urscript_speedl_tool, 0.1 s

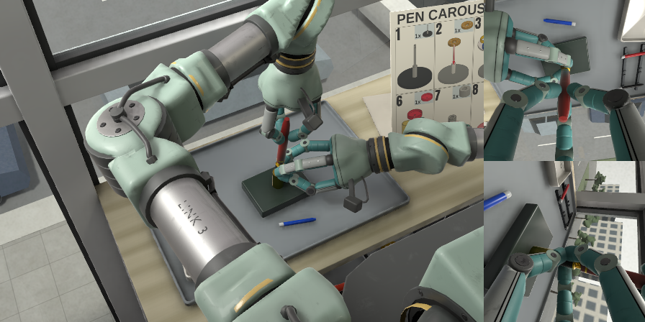R 57 759 590, -94 34 6, -26 -82 52, 5, tips 0 -4 144, 6 4 146, -18 11 146. L 55 666 600, -4 100 0, -69 -3 -72, 9, tips 0 12 146, 11 -6 146, -11 -7 146. Base. Camera 832, -2 78 63, 100 2 0

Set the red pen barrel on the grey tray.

speedl(in_tool([0.000, 0.000, 0.000, 0.00, 0.00, 0.00]), a=5) # right
rq_move(189) # right
set_thumb([0.000, 0.000, 0.000]) # right
set_index([0.000, 0.000, 0.000]) # right
set_middle([0.000, 0.000, 0.000]) # right
speedl(in_tool([-0.001, 0.000, -0.006, -0.02, -0.02, -1.53]), a=5) # left
rq_move(255) # left
set_thumb([0.000, 0.000, 0.000]) # left
set_index([0.000, 0.000, 0.000]) # left
set_middle([0.000, 0.000, 0.000]) # left
set_base([0.000, 0.000, 0.00])
